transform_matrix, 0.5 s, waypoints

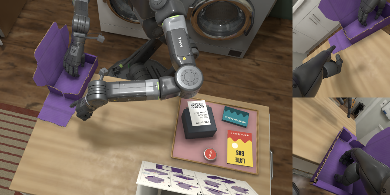R 374 131 838, -1 -1 -100, 71 70 -1, 42, tips 15 19 124, 21 77 126, 4 75 126, -12 75 122, -28 77 109. L 391 411 918, -27 14 -95, -77 56 30, 0, tips 31 -83 88, 27 -146 94, 5 -40 64, -10 -37 58, -21 -38 54. Base. Camera 463 942 1988, -24 -42 -87, -91 41 5
right matrix: -0.701 0.713 -0.006 0.374 0.713 0.701 -0.010 0.131 -0.003 -0.011 -1.000 0.838; gripper: 0.042; thumb: 0.015 0.019 0.124; index: 0.021 0.077 0.126; middle: 0.004 0.075 0.126; ring: -0.012 0.075 0.122; little: -0.028 0.077 0.109
left matrix: -0.574 -0.774 -0.268 0.391 -0.818 0.558 0.143 0.411 0.039 0.301 -0.953 0.918; gripper: 0.000; thumb: 0.031 -0.083 0.088; index: 0.027 -0.146 0.094; middle: 0.005 -0.040 0.064; ring: -0.010 -0.037 0.058; little: -0.021 -0.038 0.054
base: 0.000 0.000 0.000

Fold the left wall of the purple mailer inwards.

right matrix: -0.701 0.713 -0.037 0.370 0.714 0.700 -0.036 0.128 0.001 -0.052 -0.999 0.825; index: 0.021 0.079 0.126; middle: 0.005 0.074 0.127; ring: -0.012 0.074 0.122
left matrix: -0.611 -0.774 -0.169 0.397 -0.792 0.597 0.126 0.461 0.003 0.211 -0.978 0.892; thumb: 0.031 -0.083 0.087; index: 0.027 -0.145 0.095; little: -0.020 -0.037 0.055
